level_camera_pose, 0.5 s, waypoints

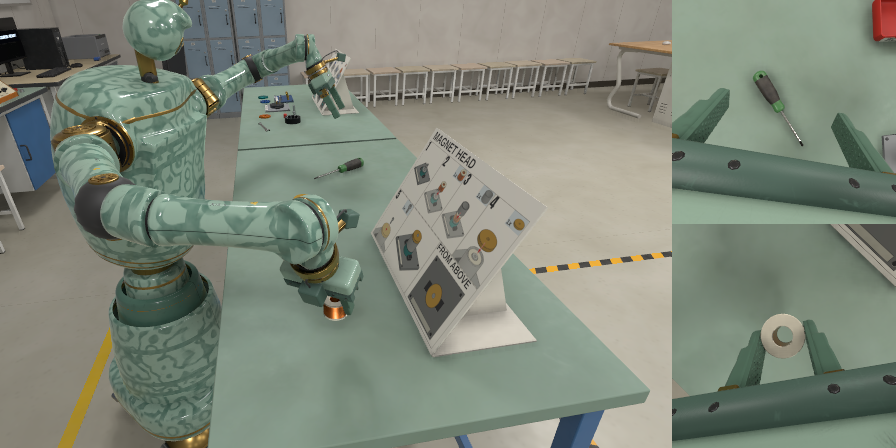R -13 450 555, 18 90 40, 91 0 -41, 41. L 0 327 1371, 47 88 -6, -13 0 -99, 110. Base. Camera 540, -1 48 88, 100 2 0
R497612389518590540591500459041 L500582593547588494487500401110 B500500500

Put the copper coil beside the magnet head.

R486615437512590542596500472031
